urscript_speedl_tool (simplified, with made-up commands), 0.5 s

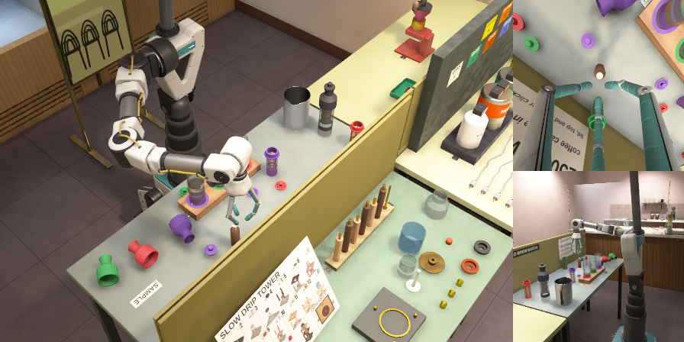R -66 1396 1095, 1 100 -2, 49 1 87, 29, tips 0 -21 199, 18 11 200, -18 10 200. Base. Camera 1546, -1 73 68, 100 1 0

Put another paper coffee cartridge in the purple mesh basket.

speedl(in_tool([0.018, -0.009, 0.027, 0.00, 0.01, 0.04]), a=5)
rq_move(213)
set_thumb([0.000, 0.000, 0.000])
set_index([0.000, 0.000, 0.000])
set_middle([0.000, 0.000, 0.000])
set_base([0.000, 0.000, 0.000])
